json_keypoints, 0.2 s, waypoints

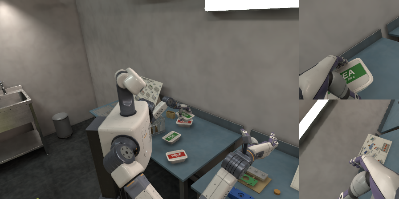R 614 -32 484, 3 100 6, 99 -3 -13, 96, tips 15 -12 123, 21 106 124, 4 106 125, -13 107 122, -28 104 102. L 272 691 156, 24 2 -97, -68 -71 -18, 92, tips 15 6 124, 21 -104 124, 4 -96 125, -13 -99 121, -28 -106 101. Base. Camera 376 -849 1013, -22 89 -41, 97 21 -9
{"right": {"points": [609.4, -151.7, 476.8, 556.1, -30.4, 491.5, 671.0, -33.5, 476.1], "thumb": [14.9, -12.0, 123.1], "index": [21.1, 105.6, 124.2], "middle": [3.9, 106.3, 125.3], "ring": [-12.6, 106.7, 121.6], "little": [-28.1, 104.4, 102.2]}, "left": {"points": [243.2, 687.6, 272.1, 233.7, 650.9, 145.3, 309.7, 730.2, 165.8], "thumb": [15.5, 6.5, 124.3], "index": [21.2, -104.2, 124.3], "middle": [4.0, -96.3, 125.2], "ring": [-12.5, -98.7, 121.5], "little": [-28.0, -105.6, 100.9]}, "base": [0.0, 0.0, 0.000]}

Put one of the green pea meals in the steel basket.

{"right": {"points": [609.2, -151.9, 477.0, 555.9, -30.6, 491.6, 670.9, -33.7, 476.3]}, "left": {"points": [202.7, 686.9, 289.0, 203.6, 654.9, 163.6, 256.0, 734.7, 181.2], "thumb": [14.1, -8.0, 126.6], "index": [21.0, -94.5, 126.8], "middle": [3.8, -90.6, 125.2], "ring": [-12.0, -93.3, 122.3], "little": [-27.9, -105.8, 101.5]}}
